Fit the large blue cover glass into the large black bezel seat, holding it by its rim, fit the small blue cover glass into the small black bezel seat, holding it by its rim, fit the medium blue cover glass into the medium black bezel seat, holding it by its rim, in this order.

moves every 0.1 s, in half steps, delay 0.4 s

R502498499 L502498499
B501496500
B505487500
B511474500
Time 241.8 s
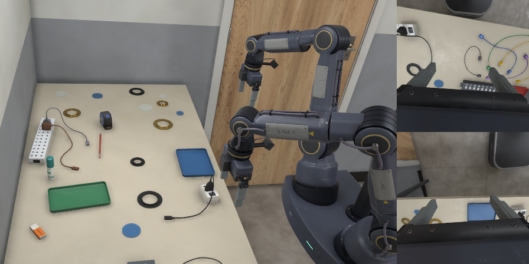C533 R576708631500600500527500404110e624618577 L550705482500600500527500404110e618624451

B516462500
R499502503 B520451500
B522445500
B524441500
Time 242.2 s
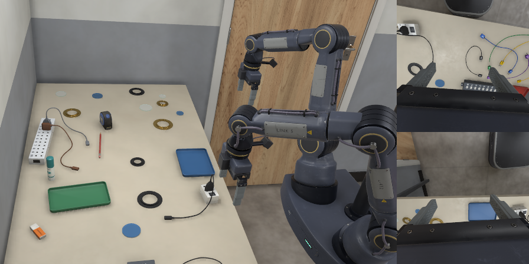C533 R573708634500600500527500404110e621618581 L547704486500600500527500404110e615624455

L502500499 B524442500
B523443500
B519452499
B516460499
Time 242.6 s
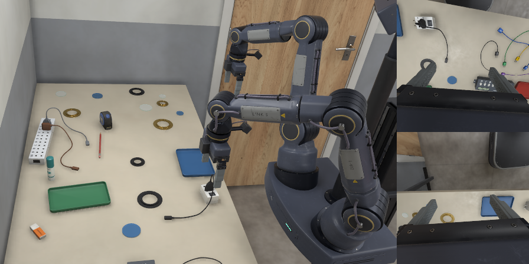C533 R558709654500600500527500404110e606618600 L532705505500600500527500404110e600624474

B512473500
B506486500
hold
hold
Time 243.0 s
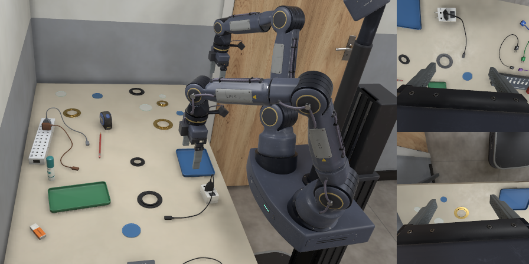C533 R545708672500600500527500404110e593618617 L518705523500600500527500404110e587624491

hold
hold
hold
hold
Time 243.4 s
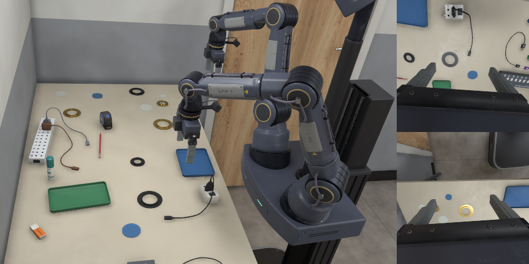C533 R543708674500600500527500404110e591618620 L516705525500600500527500404110e584624494

L504498498
hold
hold
L495508493500506500466
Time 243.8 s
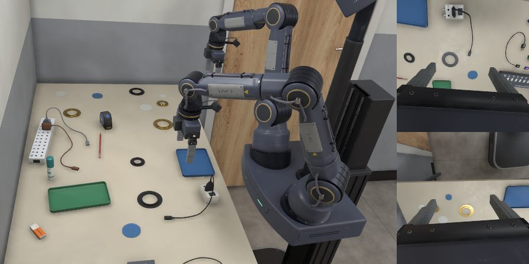C533 R543708674500600500527500404110e590618621 L516705526500600500527500404110e584624495

L488516487500514500500
L479528480500526500500
L472536475501534502500
L468544470501540502500
L466546469500540500500
L462550466500540500500
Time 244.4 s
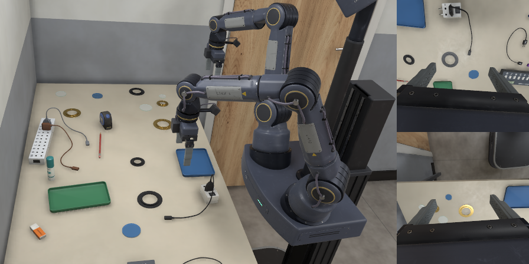C533 R542708674500600500527500404110e590618620 L513708524500600500517500402094e581625494

L462552466500540500500
L463550468501540502500
L463550468501540502500
L463548468501540502500
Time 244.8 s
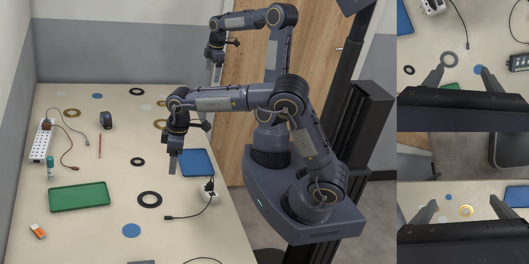C533 R542708674500600500527500404110e591618620 L506718518501600500489500401076e573631491

L462548466500540500500
L462550466500540500500
L463550468501540502500
L465552467501540502500
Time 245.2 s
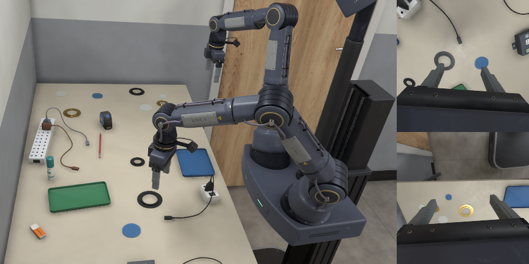C533 R542708674500600500527500404110e591618620 L497729511500600500461500408076e565638488

L463552468501540502500
L466550469498540501500
L469550472498540501500
L473546476501540502500
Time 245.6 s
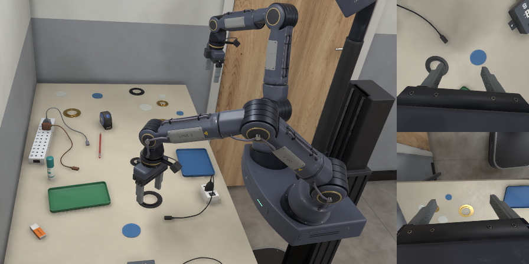C533 R542708674500600500527500404110e591618620 L489739504500600500436501423076e557648484

L478542479501540502500
L486536486501540502500
L492530490500538500500
L496522495500530500500
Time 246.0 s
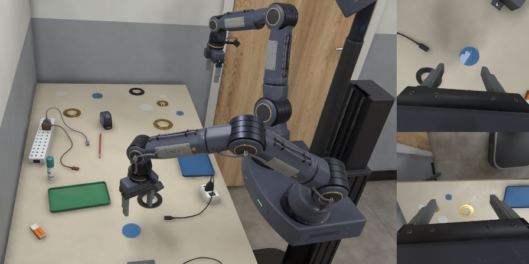C533 R542708674500600500527500404110e591618620 L482750499500600500417500445076e551658481

L501516497500520500500
L502508499501510502500
hold
hold
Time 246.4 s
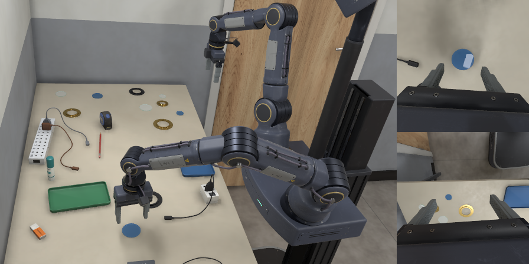C533 R542708674500600500527500404110e591618620 L480757497501600500405501469076e548665480

hold
hold
hold
L504496498
hold
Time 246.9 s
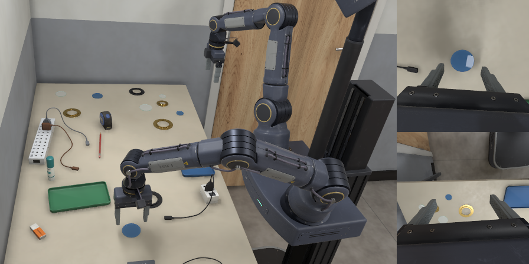C533 R542708674500600500527500404110e591618620 L480758497500600500404500473076e548665479

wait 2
L504518498
L504538498
L504546498
L502538499
L504530498
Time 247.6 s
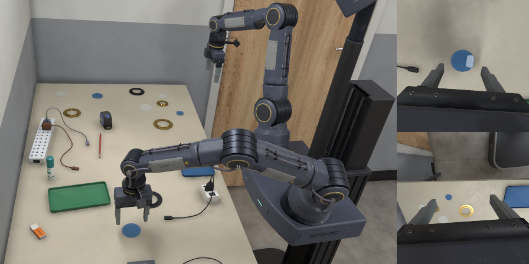C533 R542708674500600500527500404110e591618620 L480758497500600500404500473076e548665479

L503520497
hold
hold
hold
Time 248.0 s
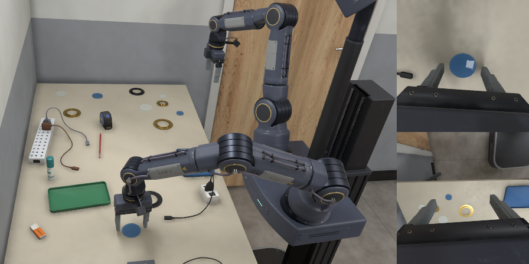C533 R542708674500600500527500404110e591618620 L480767497500600500404500473076e546670479

L502498499
L502496499
hold
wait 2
L502498499500500500480
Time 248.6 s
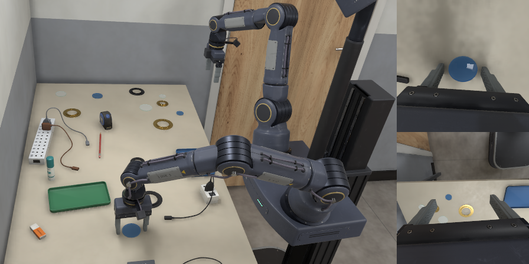C533 R542708674500600500527500404110e591618620 L480768496500600500404500473076e546671479

hold
hold
hold
hold
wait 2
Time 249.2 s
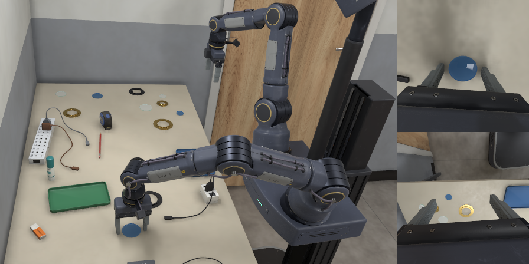C533 R542708674500600500527500404110e591618620 L480768496500600500404500473072e546671479

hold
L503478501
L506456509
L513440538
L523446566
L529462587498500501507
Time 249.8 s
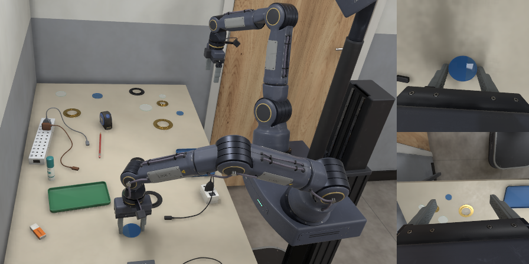C533 R542708674500600500527500404110e591618620 L480768496500600500404500473059e546670479

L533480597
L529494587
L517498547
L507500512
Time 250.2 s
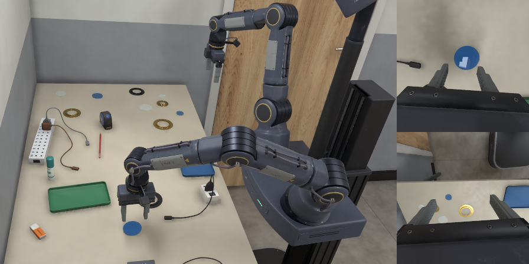C533 R543708674500600500527500404110e591618620 L483757506500600500404500473056e549661485

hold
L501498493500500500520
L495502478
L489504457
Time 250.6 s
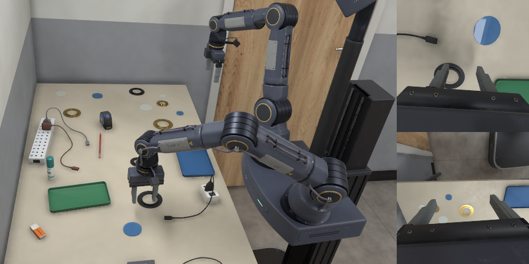C533 R542708674500600500527500404110e591618620 L487756520500600499404499472056e549659491

L482508434
L478508420
L479512422502500499500
L483512438
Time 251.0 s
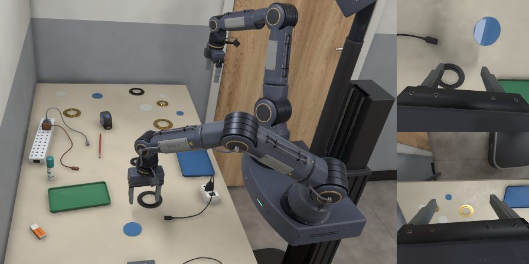C533 R543708674500600500527500404110e591618620 L486756517500600499404499473076e549660489

L490514459
L495512476
L500508489
hold
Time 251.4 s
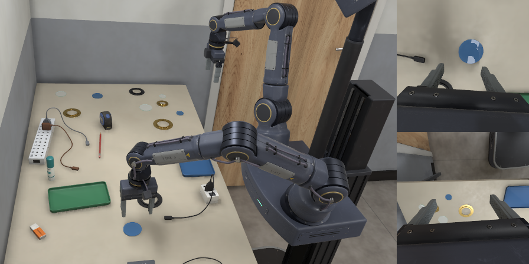C533 R542708674500600500527500404110e591618620 L482759502500600500404500473076e548664481

L502498499
hold
L502502499
L502514499
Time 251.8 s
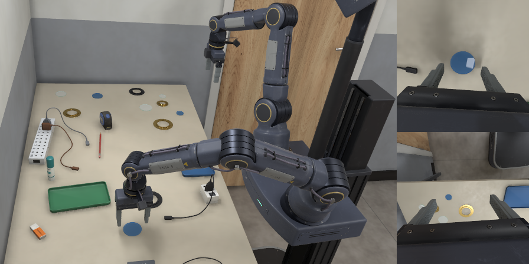C533 R542708674500600500527500404110e590618620 L481761498500600500404500473076e548666480

L502526499
L502530499
L502528499
L502520499
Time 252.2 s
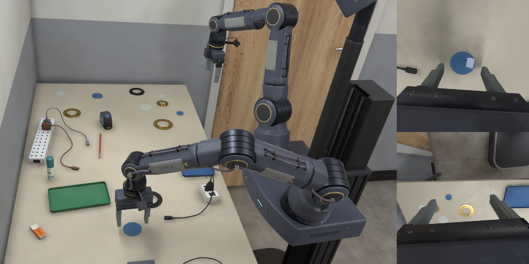C533 R543708674500600500527500404110e591618620 L480762498500600500404500473076e547667480

L502512499
hold
hold
hold
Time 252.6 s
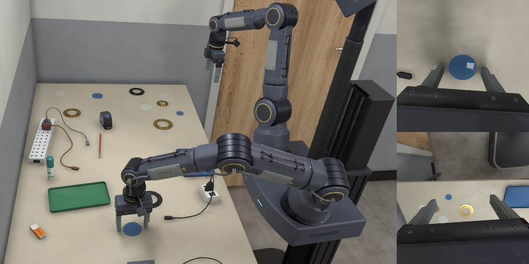C533 R542708674500600500527500404110e591618620 L480768498500600500404500472076e546670480

L504498498
hold
L502498499
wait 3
L502498499501502502479
hold
L504498498500500500500
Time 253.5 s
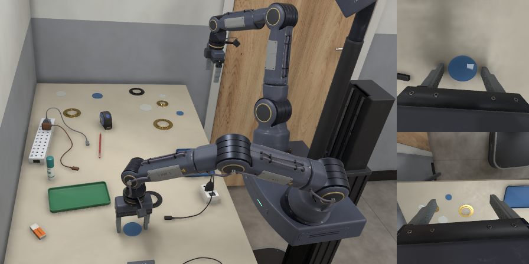C533 R542708674500600500527500404110e591618620 L480768498500600500404500472076e546670481

hold
hold
hold
hold
hold
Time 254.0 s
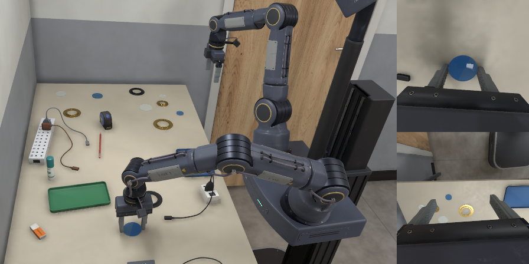C533 R542708674500600500527500404110e591618620 L481768498500600500404500473059e546670480

L503476501
L505456507
L512440534
L522444564
L527460588
L531480597
L533496601
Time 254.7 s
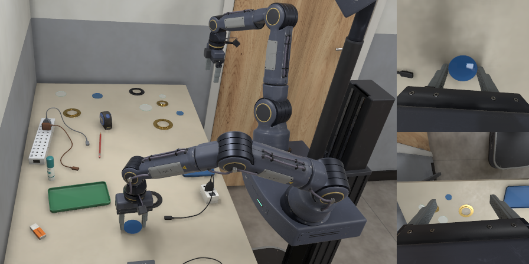C533 R542708674500600500527500404110e591618620 L481763499500600500404500473059e548665481

L533502597
L530510583
L523516566
L516522543
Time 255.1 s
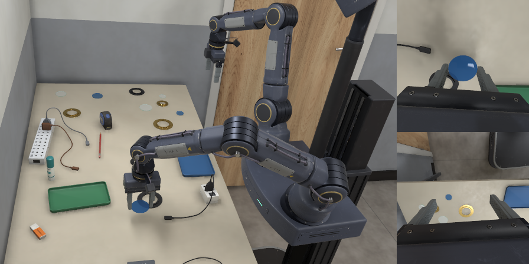C533 R543708674500600500527500404110e591618620 L486756518500600500404500473059e549659491

L508522519
L503512503
L502504499
hold
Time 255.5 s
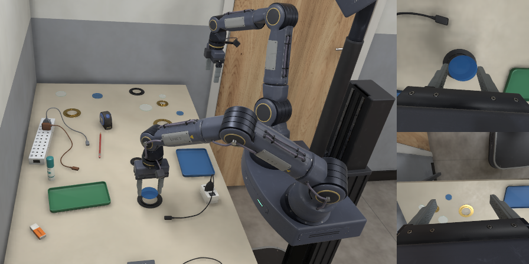C533 R542708674500600500527500404110e591618620 L491759534500600500404500473059e549660499

hold
L501506497
L500516496
L500520496
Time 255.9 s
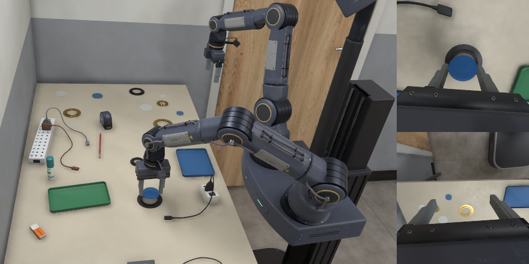C533 R542708674500600500527500404110e591618620 L492761536500600500404500473059e548661500

L499516498
L499512498
L502508499
L502506499
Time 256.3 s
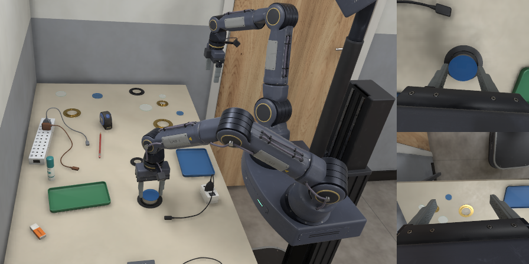C533 R542708674500600500527500404110e591618620 L492764535500600500404500473059e547663500

hold
hold
hold
L504498498500500500510
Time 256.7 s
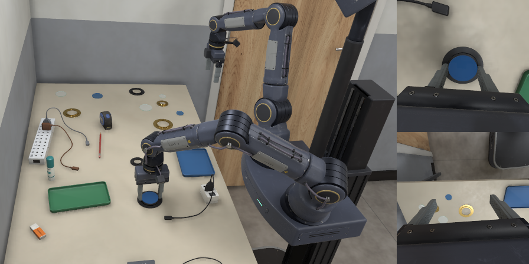C533 R542708674500600500527500404110e591618620 L491767535500600500404500473059e547664500

L504500498500500500509
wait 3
L502498499
hold
hold
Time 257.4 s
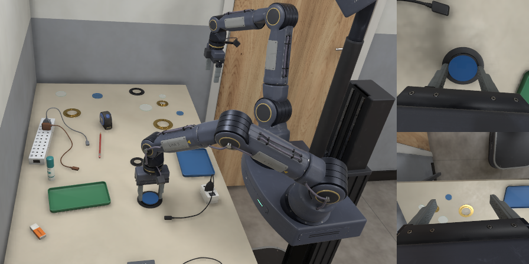C533 R543708674500600500527500404110e591618620 L491767535500600500404500473065e547664500

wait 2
R496506502500506500460 L502474499500500500512
R491516504500514500460 L501444497
R484526509500526500460 L502414499
R479534511500536500460 L505396496
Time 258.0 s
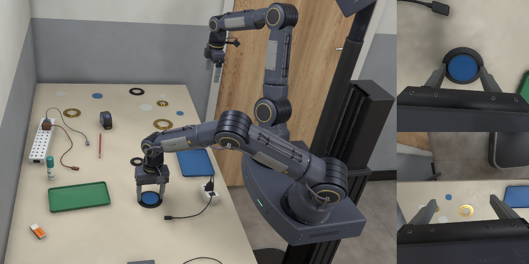C533 R542708674500600500527500404110e591618620 L491767535500600500404500473068e547664500

R473542513501540502462 L507386486
R469548513501540502500 L508390473
R467548514500540500500 L515414457
R466550516500540500500 L519442445
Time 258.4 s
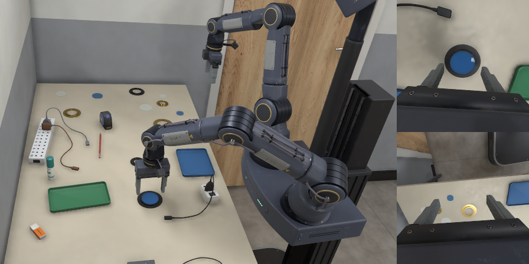C533 R540712676500600500514500401082e587620624 L491754535500600500404500473080e551656499

R467548515501540502500 L518474449500500500500
R467550515503540501500 L515490462
R467550515502538499500 L509498479
R467550515500538500500
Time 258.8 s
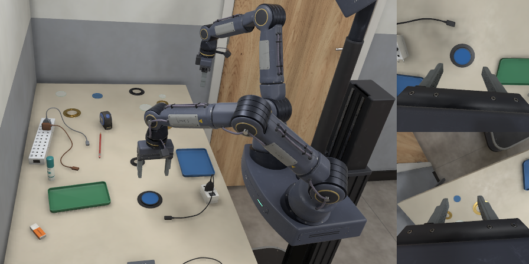C533 R533723679500600499485499401051e579625631 L493734529500600500404500473080e558646492

R467550515501540502500
R469550515501540502500
R469552515501540502500
R471552514500540500500
